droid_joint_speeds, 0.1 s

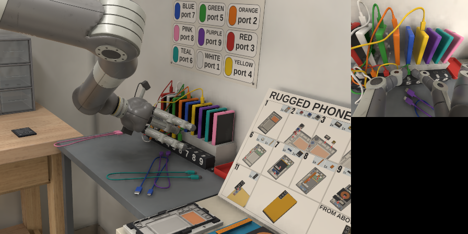R joints 55 97 55 108 31 -94 53, 715 -152 83, 77 -47 -43, -49 -87 6, 9, tips 0 -17 176, 30 124 158, 0 15 178, -30 125 157. Torso joints 917. Base. Camera -263 -810 473, 80 53 -29, 56 -83 4

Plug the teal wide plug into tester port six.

[-0.06, 0.01, -0.03, -0.15, -0.08, 0.10, 0.01, 0.94, 0.000, 0.000, 0.000, 0.000, 0.000, 0.000, 0.000, 0.000, 0.000, 0.000, 0.000, 0.000, 0.000, 0.000, 0.000, 0.00]
